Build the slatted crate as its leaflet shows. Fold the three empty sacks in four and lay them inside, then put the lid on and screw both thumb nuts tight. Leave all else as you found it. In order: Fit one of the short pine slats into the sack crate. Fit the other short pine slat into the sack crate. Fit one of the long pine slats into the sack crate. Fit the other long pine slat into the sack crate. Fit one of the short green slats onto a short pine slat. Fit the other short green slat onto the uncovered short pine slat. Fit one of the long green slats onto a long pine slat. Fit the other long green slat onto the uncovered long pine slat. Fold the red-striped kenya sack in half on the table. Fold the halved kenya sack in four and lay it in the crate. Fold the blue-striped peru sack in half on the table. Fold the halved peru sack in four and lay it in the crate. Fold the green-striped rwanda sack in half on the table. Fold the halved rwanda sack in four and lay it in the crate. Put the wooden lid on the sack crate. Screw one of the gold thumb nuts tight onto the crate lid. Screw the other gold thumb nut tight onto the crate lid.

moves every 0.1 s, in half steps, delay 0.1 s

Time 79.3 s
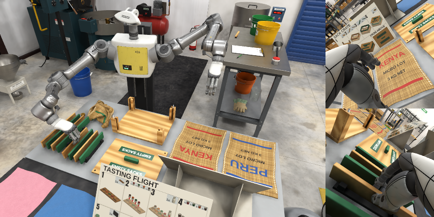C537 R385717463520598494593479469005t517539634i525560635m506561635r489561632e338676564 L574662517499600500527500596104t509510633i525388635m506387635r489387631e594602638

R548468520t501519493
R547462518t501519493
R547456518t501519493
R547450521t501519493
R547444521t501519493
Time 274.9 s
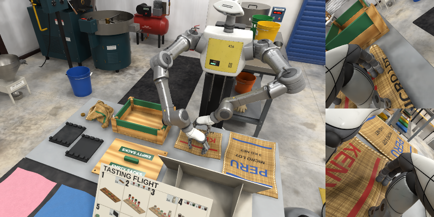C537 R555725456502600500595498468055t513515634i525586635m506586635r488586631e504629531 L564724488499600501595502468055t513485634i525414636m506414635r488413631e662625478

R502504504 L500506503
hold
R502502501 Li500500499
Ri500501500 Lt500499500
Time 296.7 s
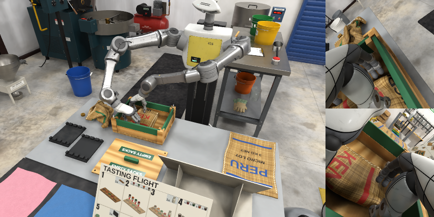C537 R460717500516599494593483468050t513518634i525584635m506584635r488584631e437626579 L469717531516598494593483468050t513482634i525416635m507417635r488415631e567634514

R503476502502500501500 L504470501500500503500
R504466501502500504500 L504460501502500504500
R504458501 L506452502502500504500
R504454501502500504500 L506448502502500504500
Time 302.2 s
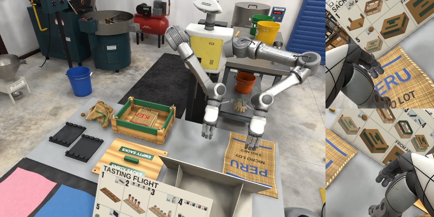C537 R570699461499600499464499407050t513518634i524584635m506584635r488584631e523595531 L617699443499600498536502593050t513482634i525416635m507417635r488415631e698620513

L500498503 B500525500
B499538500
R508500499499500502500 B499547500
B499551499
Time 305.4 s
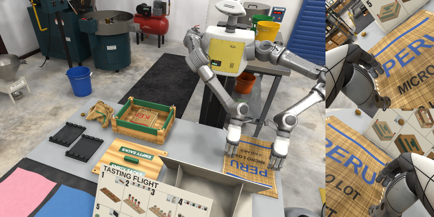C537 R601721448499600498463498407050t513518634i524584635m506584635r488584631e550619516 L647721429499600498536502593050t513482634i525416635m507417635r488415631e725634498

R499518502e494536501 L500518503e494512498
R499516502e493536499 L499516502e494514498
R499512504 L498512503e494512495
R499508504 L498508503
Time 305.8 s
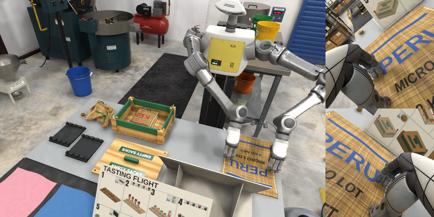C537 R601725447499600498463498407050t513518634i524584635m506584635r488584631e549625516 L647725429499600499537502593050t513482634i525416635m507417635r488415631e724637498

hold
hold
Rt500501500i500499501m500499501r500498500 Lt500499500i500502500m500502500r500502500
Rt501505500i500496501m500496501r500495500 Lt501495500i500505500m500505500r500505500
R500504503500500500500m500495500
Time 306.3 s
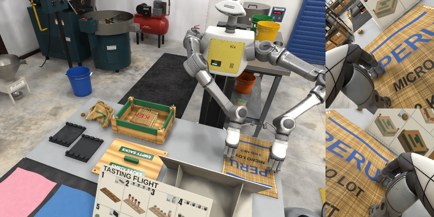C537 R601725448499600498463498407049t513518634i524584635m506584635r488584631e549626516 L647726429499600498537502593050t513482634i525416635m507417635r488416631e724637498

Ri500494500m500494500r500495500 Li500505500m500505500r500505500
Rt501505500i500494500m500494500r500495500 Lt501496500i500505500m500505500r500505500
Ri500494500m500495500r500495500 Li500505500m500505500r500505500
Rt501505500i500494500m500494500r500495500 Lt501496500i500505500m500505500r500505500
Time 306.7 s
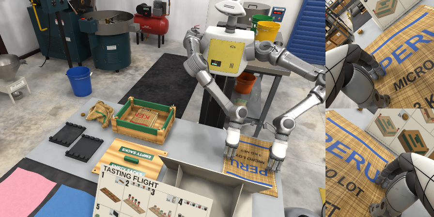C537 R601725448499600498463498407040t514521634i524578636m506577636r488577631e549626516 L647726429499600498537502593040t514478634i525422635m507423635r488422631e724637498

R498504503t501505500i500493500m500495500r500495500 Lt501496500i500505500m500505500r500505500
Rt501506500i500493500m500495500r500495500 Lt501496500i500505500m500505500r500505500
Rt501506500i500493500m500495500r500495500 Lt501496500i500505500m500505500r500505500
Rt501506500i500493500m500495500r500495500 Lt501495500i500505500m500505500r500505500
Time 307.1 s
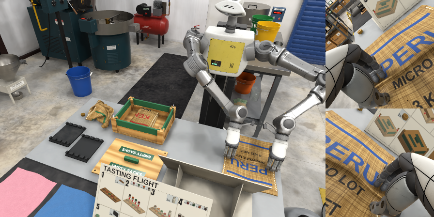C537 R601725448499600498463498407029t514525635i524570636m506571635r489571631e549626516 L647726429499600498537502593030t514474634i525428635m507429635r489429631e724637498

Rt501506500i500493500m500495500r500495500 Lt501495500i500505500m500505500r500505500
Rt501507500i500493500m500495500r500495500 Lt501495500i500505500m500505500r500505500
Rt501507500i500492499m500495500r500495500 Lt501495500i500505500m500505500r500505500
Rt501507500i500492499m500495500r500495500 Lt501495500i500506500m500505500r500505500
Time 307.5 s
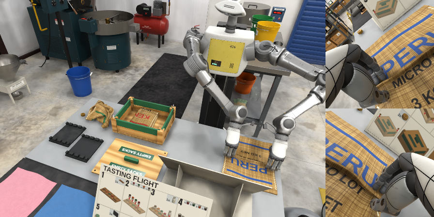C537 R601725448499600498463498407018t515530635i525563636m506565635r489565631e549626516 L647726429499600498537502593021t515470634i525433636m507434635r489434631e724637498

Rt501508499i500493499m500495500r500495500 Lt501495500i500506500m500505500r500505500
Rt501508499i500494499m500495500r500495500 Lt501494500i500506500m500506500r500505500
Rt501508500i500495499m500495500r500495500 L502502501t501494500i500507500m500506500r500505500
Rt500502500m500495500r500495500 Lt501494499i500507499m500506499r500505500
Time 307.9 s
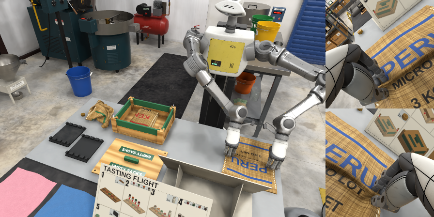C537 R601725448499600498463498407006t516536635i525556636m506559636r489559631e549626516 L647725429499600498537502593011t516466635i525439636m507439636r489440631e724637498

Rm500494500r500495500 Lt501493499i500508498m499507499r500505500
Rt502514496i498494498m500496498 Lt501496499i499504499m499503499r500504500
Rt504532488i496485494m500492495 Lt502479493i497512495m499507496
Rt507547476i493477488m499488492 Lt505462483i494521490m499512493
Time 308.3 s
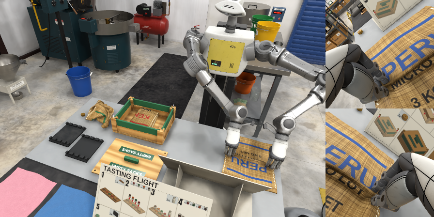C537 R601725447499600498463498407002t516536636i525554636m506555637r489552632e549626516 L647725429499600498537502593004t516464635i526445636m507443637r489447632e724637498

Rt508550471i491474486m499485491 Lt507451473i492528485m499516491
Rt507549472i490476487 Lt507453473
Rt507548472i491475486 Lt507454473
Rt507547472m503488493 Lt507453473
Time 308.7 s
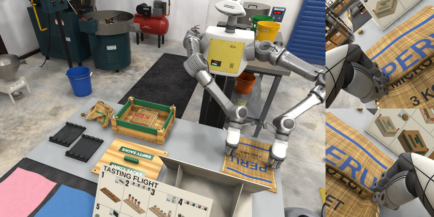C537 R601725448499600498463498407000t517541635i526553635m502554634r489551631e549626516 L647725429499600498537502593000t517461635i526445636m505444636r489448632e724637498

Rt507547472 Lt507453474
Rt507547472 Lt507453474
Rt507547472m500487493 Lt507453473
Rt507547472i491473485 Lt507453473m500516491
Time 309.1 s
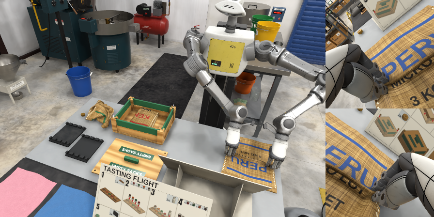C537 R601725448500600498463498407000t517541635i526553635m506554635r489551631e549626516 L647725429499600499537502593000t517461634i526445636m505444636r489448632e724637498

Rt507547472 Lt507453473i491529484
R496500502t507547472 L500496500t507453473
R496492502t507547472 L500490500t507453473
R496482502t507547472 L500480500t507453473
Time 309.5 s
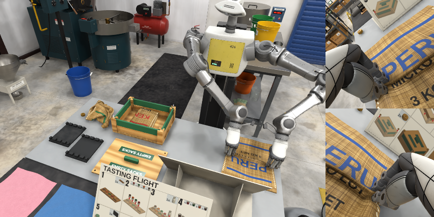C537 R601725448500600498463498407000t517541635i526553635m505554635r489551631e549626516 L647725429499600499537502593000t517460634i526445636m509444636r489448632e724637498

R496470502t507547472 L499468502t507453473m496517491
R494462501t507547472 L499460502t507453473
R494458501t507547472e503472500 L498458499t507453473
R493458499t507547472 L497456498t507453473
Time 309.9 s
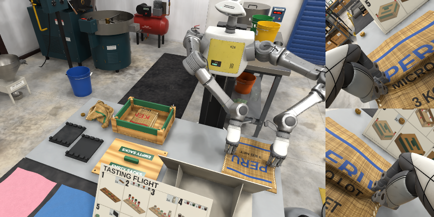C537 R600720447499600498463498407000t517541635i526553635m505554635r489551631e547622517 L647720429499600499537502593000t517460634i526445636m507444636r489448632e725634498

R488452496499500502500t507547472 L492454497497498500500t507453473
R484446495497500500500t507547472 L486446495t507453473
R479438494496498502500t507547472 L482440494496500502500t507453473
R476434492496498502500t507547472e485458506 L479434494494500501500t507453473
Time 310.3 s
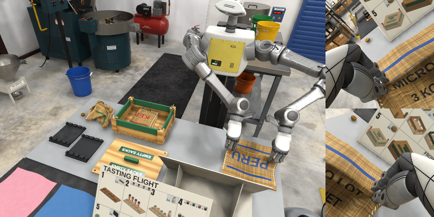C537 R599711446499600497463497407000t517541635i526553635m505554635r489551631e545615517 L645710428499600497536503593000t517460634i526445636m507444636r489448632e725628498

R476434492496498502500t507547472e485454509 L479434494494498501500t507453473
R475434490494498501500t507547472e483458509 L478432493494498501500t507453473
R472436491494498501500t507547472e481458511 L475434493496498502500t507453473
R461440492495500504500t507547472e476464512 L465440493496498502500t507453473
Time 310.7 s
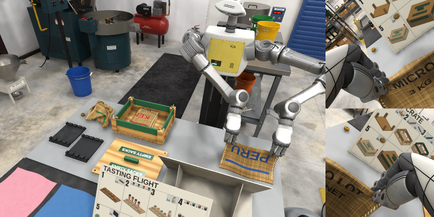C537 R595699444498600494464494407000t517541635i526553635m505554635r489551631e541605519 L641699426498600494536506593000t517460634i526445636m507444636r489448632e724623498

R449446494495500504500t507547472e466470514 L454446494494500501500t507453473
R436454494496498502500t507547472e457474517 L441454495494500501500t507453473e461490472
R428460495496498502500t507547472e450478519 L430458496494498501500t507453473e453494469
R424460494494500501500t507547472e448480521 L425460495493498502500t507453473e447498464
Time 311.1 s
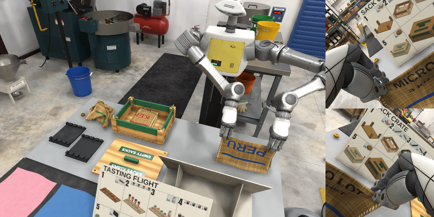C537 R584686441496599490465489407000t517541635i526553635m505554635r489551631e533597523 L631686424496599491535510593000t517460634i526445636m507444636r489448632e720619494

R422462496494500501500t507547472e450480522 L425462495493500502500t507453473
R422462496495498504500t507547472 L427460496493500502500t507453473
R424464497495498504500t507547472 L426462498494498501500t507453473
R426468498496498502500t507547472 L426468501494498501500t507453473
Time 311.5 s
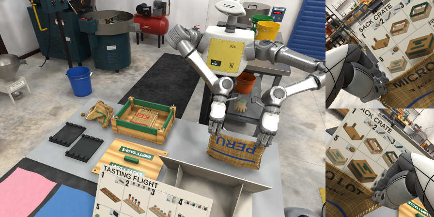C537 R569678439495599486466485407000t517541635i526553636m505554635r489551631e522592528 L616678422495599486534515593000t517460634i526445636m507444636r489448632e709618488

R425476502496498502500t507547472e452492526 L428476505t507453473
R428486508t507547472e456496524 L431484510t507453473
R432492513t507547472e458496525 L435492515499498502500t507453473
R434496517t507547472 L438498518t507453473
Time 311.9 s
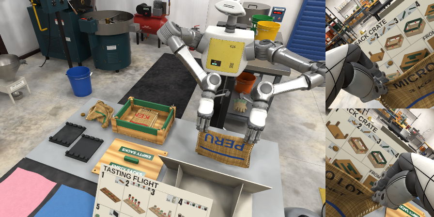C537 R554673439494598484467483407000t517541635i526553636m505554635r489551631e512589534 L601673423495599484533516593000t517460634i526445636m507444636r489448632e697618483

R434498517500498500500t507547472 L438498518t507453473
R435500515t507547472 L438498518t507453473e441506485
R441500515t507547472 L442500516t507453473e444502487
R455500513t507547472 L456500514498498499500t507453473
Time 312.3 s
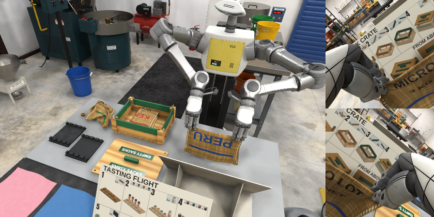C537 R540673442494598484468483407000t517541635i526553636m505554635r489551631e502589540 L588673426494599484532517593000t517460634i526445636m507444636r489448632e686619480

R470498510t507547472 L473498509t507453473
R486498505t507547472 L489498504t507453473
Rt507547472 L499500504t507453473
R500498503t507547472 Lt507453473
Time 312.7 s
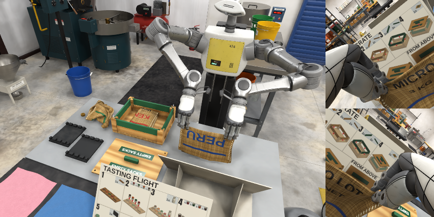C537 R533673444494599484468483407000t517541635i526553636m505554635r489551631e498589543 L581673427495599484531517593000t517460634i526445636m507444637r489448632e680619478

Rt507547472 Lt507453473
Rt507547472 Lt507453473
Rt507547472 Lt507453473
Rt507547472 Lt507453473
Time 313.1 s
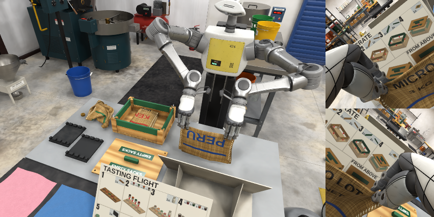C537 R533673444494599484468483407000t517541635i526553636m505554635r489551631e498589543 L581673428495598484531517593000t517460634i526445636m507444637r489448632e680619478

Rt507547472 Lt507453473
Rt507547472 Lt507453473
Rt507547472 Lt507453473
Rt507547472 Lt507453473
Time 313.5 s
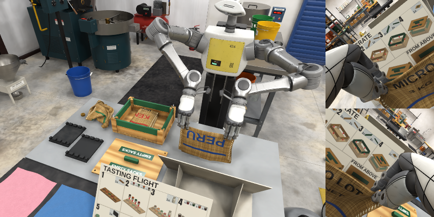C537 R533673444494599484468483407000t517541635i526553636m505554635r489551631e498589543 L581673428495598484531517593000t517460634i526445636m507444637r489448632e680619478

Rt507547472 Lt507453473
Rt507547472 Lt507453473
R500500503t507547472 L502502501t507453473
R501506506497500500500t507547472 L501508506499500502500t507453473
